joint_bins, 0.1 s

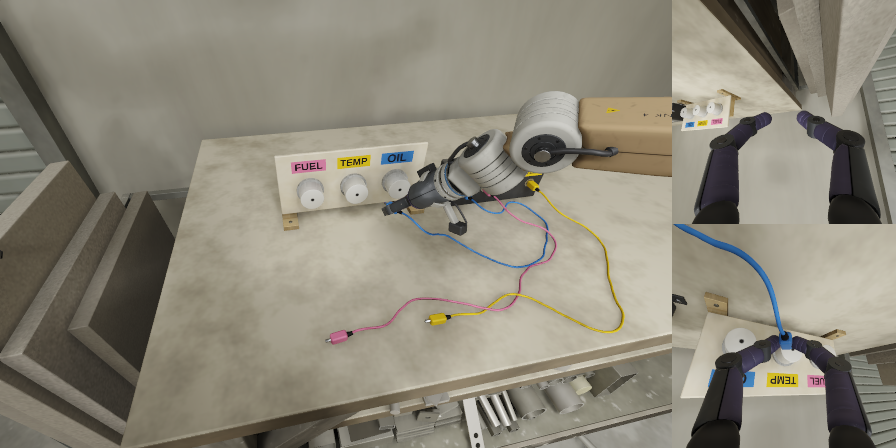R joints 106 42 -114 95 -38 -11 28, 582 -238 97, 62 26 -74, -39 92 0, 9, tips 0 -11 145, 0 15 146. L joints 109 82 -85 125 -62 -5 26, 456 361 209, 71 -27 -65, 35 94 -1, 29, tips 0 23 146, 0 -22 147. Torso joints 544. Base. Head -11 40. Camera 102 -16 488, 75 -15 -65, -20 -98 0

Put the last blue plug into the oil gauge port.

129 128 129 133 120 116 144 0 128 128 128 128 128 128 128 128 128 128 128 128 128 59 128 128 128 128 128 128 128 128 128 128 128 128
